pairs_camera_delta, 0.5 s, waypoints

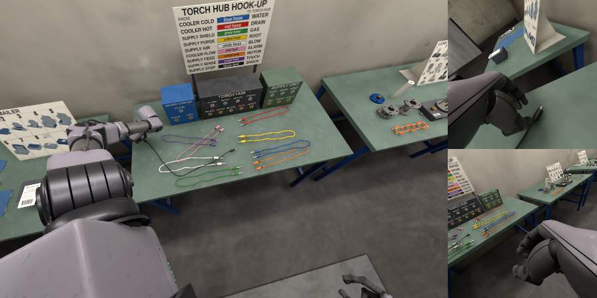R 351 396 466, -58 0 82, 67 -58 47, 22, tips 15 29 124, 22 66 125, 5 66 125, -11 40 66, -27 38 60. L -489 -65 967, -5 41 91, 92 -34 20, 23, tips 15 -28 124, 22 -66 126, 5 -65 125, -11 -40 66, -27 -38 59. Base. Head 58 62. Camera 876, 0 -47 -88

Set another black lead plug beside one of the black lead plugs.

R: position x=+0 y=+0 z=+0 rotation rx=+0.4 ry=-0.2 rz=+0.1 grip=-1 thumb thumb_x=+0 thumb_y=+0 thumb_z=+0 index index_x=+0 index_y=+0 index_z=+0 middle middle_x=+0 middle_y=-1 middle_z=+0 ring ring_x=+0 ring_y=+0 ring_z=-1 little little_x=+0 little_y=+0 little_z=-1 | L: position x=+66 y=-13 z=-40 rotation rx=-0.2 ry=+3.1 rz=+6.0 grip=+1 thumb thumb_x=+0 thumb_y=-1 thumb_z=+0 index index_x=+0 index_y=+0 index_z=+0 middle middle_x=+0 middle_y=+0 middle_z=+0 ring ring_x=+0 ring_y=+0 ring_z=-1 little little_x=+0 little_y=+0 little_z=+0 | base forward=+0 left=+0 turn_left=+0.0
